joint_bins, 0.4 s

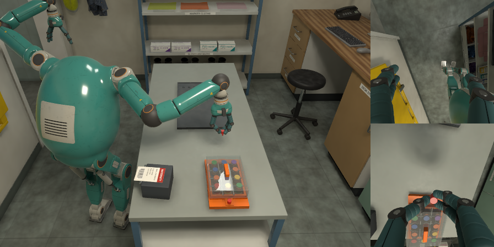R joints -53 48 92 88 82 -108 9, -53 -734 989, -1 -11 -99, 44 -89 9, 5, tips 0 -12 145, 12 9 146, -12 11 147. L joints 159 102 -105 111 -60 108 -48, 376 355 1126, 0 0 -100, 0 -100 0, 126, tips 0 75 145, 12 -74 147, -12 -74 147. Torso joints 412. Base. Camera -1040 -847 1772, 77 22 -61, 27 -96 0

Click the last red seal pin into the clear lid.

127 117 122 98 118 141 83 0 128 128 128 128 128 128 128 128 128 128 128 128 128 128 128 128 255 128 128 128 128 128 128 128 128 128 128 128 128 128
